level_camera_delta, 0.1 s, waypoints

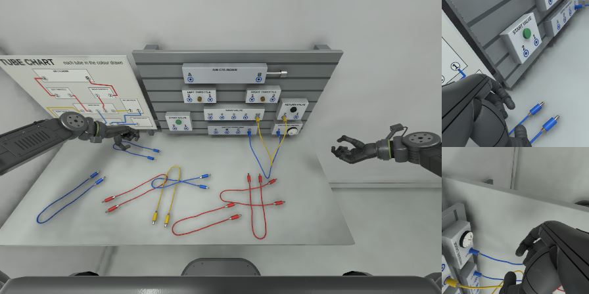R 402 461 379, -85 2 53, 0 100 -5, 14, tips 14 21 90, 14 59 92, 6 36 62, -9 34 56, -18 33 50. L -347 516 420, 25 96 -10, -49 4 -87, 14, tips 14 -21 91, 14 -59 91, 5 -36 63, -8 -34 56, -18 -33 50. Base. Head 0 52. Camera 615, 0 78 62, 100 0 0

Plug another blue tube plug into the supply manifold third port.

R500500500501500500501t500500500i500500499m500501500r500500500l500500499 L504552511489479487501t500501500i500500500m500500500r500500500l500500500 B500500500 E500499
